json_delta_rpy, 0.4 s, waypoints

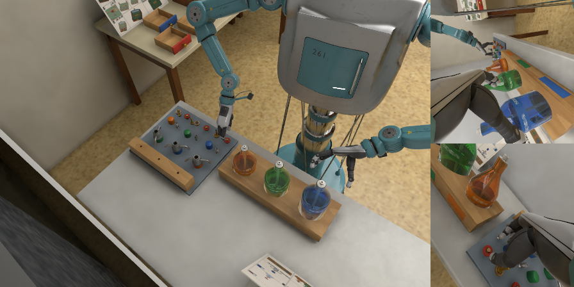R 296 -317 819, 3 1 -100, 99 10 3, 25, tips 15 19 124, 16 74 125, 7 43 74. L 355 131 913, 81 -12 -58, 15 99 0, 96, tips 16 19 119, 21 -113 120, 4 -113 122. Base. Camera 970 132 1896, -46 -35 -82, -50 86 -9

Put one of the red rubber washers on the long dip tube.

{"right": {"position": {"x": 0.6, "y": -0.5, "z": -47.0}, "rotation": {"roll": -0.4, "pitch": -0.1, "yaw": 0.4}, "grip": 0.25, "thumb": {"thumb_x": 0.1, "thumb_y": -0.1, "thumb_z": 0.0}, "middle": {"middle_x": -0.4, "middle_y": 0.0, "middle_z": -0.2}}, "left": {"position": {"x": 0.0, "y": 0.0, "z": -0.1}, "thumb": {"thumb_x": 0.0, "thumb_y": 0.6, "thumb_z": 0.4}, "index": {"index_x": -0.1, "index_y": -0.2, "index_z": -0.1}, "middle": {"middle_x": 0.0, "middle_y": -0.3, "middle_z": -0.1}}, "base": {"forward": -0.2, "left": -0.2, "turn_left": 0.0}}
